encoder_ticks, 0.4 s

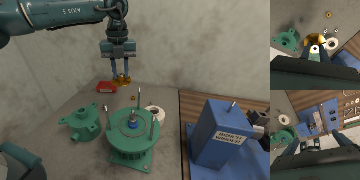R joints 152 29 -123 75 -41 107 -142, 423 -201 382, 0 0 -100, 0 -100 0, 110. L joints 129 43 -111 94 -63 94 -106, 462 224 216, 1 -1 -100, 46 -89 1, 29. Torso joints 292. Base. Head 21 34. Camera 112 32 418, 77 30 -57, 36 -93 0
3774,2378,650,2907,1579,3265,433,110,3512,2542,780,3114,1335,3120,839,29,292,0,0,2048,2289,2440

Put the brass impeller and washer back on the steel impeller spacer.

3774,2379,650,2908,1579,3264,434,110,3593,2514,842,3203,1432,3162,977,0,292,0,0,2048,2289,2439
